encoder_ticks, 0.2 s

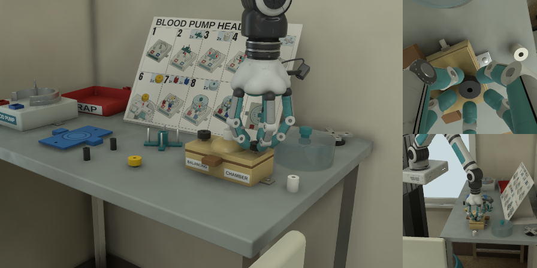R joints 24 41 97 0 42 128, 573 -225 79, 0 0 -100, -88 -48 0, 34, tips 0 -25 146, 24 -8 147, 15 20 147, -15 20 147, -23 -7 146. Torso joints 737. Base. Camera 2 -778 337, 59 75 -30, 79 -62 2
2319,2512,3155,2051,2525,3499,34,0,-25,146,24,-8,147,15,20,147,-15,20,147,-23,-7,146,737,0,0,2048

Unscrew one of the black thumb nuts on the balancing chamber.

2319,2516,3155,2052,2521,3692,34,0,-25,146,24,-8,147,14,20,147,-15,20,147,-24,-8,146,737,0,0,2048
